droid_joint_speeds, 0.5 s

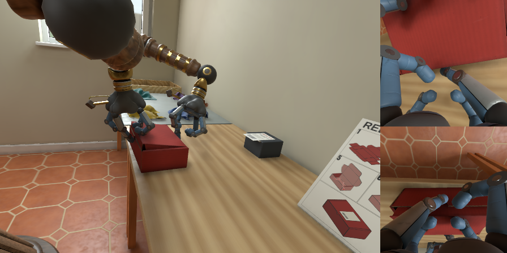R joints 20 67 -105 107 54 -83 42, 548 70 71, 15 1 -99, 62 78 10, 13, tips 0 1 178, 35 0 132, 0 34 132, -34 0 132. L joints 20 70 -95 48 105 -86 -28, 735 92 66, -41 -29 -86, -59 81 0, 16, tips 0 2 179, 34 0 132, 0 -34 132, -34 0 132. Torso joints 406. Base. Camera 522 -680 380, 30 90 -31, 96 -28 10

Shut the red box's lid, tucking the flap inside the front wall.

[0.00, -0.06, -0.06, -0.05, -0.11, 0.05, 0.00, 0.93, 0.000, 0.000, 0.000, 0.000, 0.000, 0.000, 0.000, 0.000, 0.000, 0.000, 0.000, 0.000, 0.00, 0.00, 0.00, 0.00, 0.00, 0.00, 0.00, 0.92, 0.000, 0.000, 0.000, 0.000, 0.000, 0.000, 0.000, 0.000, 0.000, 0.000, 0.000, 0.000, 0.000, 0.000, 0.000, 0.000]
